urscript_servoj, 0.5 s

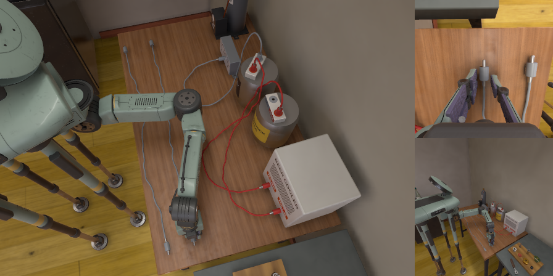R joints 27 92 85 103 -91 -88 -19, 314 -520 24, -5 -12 -99, -93 37 0, 28. Torso joints 561. Base. Camera 279 -676 1100, 24 36 -90, 82 -57 -1
servoj([0.4730, 1.6056, 1.4765, 1.7959, -1.5869, -1.5354, -0.3250])
rq_move(196)
set_torso([0.561])
set_base([0.000, 0.000, 0.0000])

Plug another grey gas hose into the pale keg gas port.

servoj([0.4734, 1.6052, 1.4776, 1.7966, -1.5865, -1.5354, -0.3258])
rq_move(234)
set_torso([0.560])
set_base([0.000, 0.000, 0.0005])
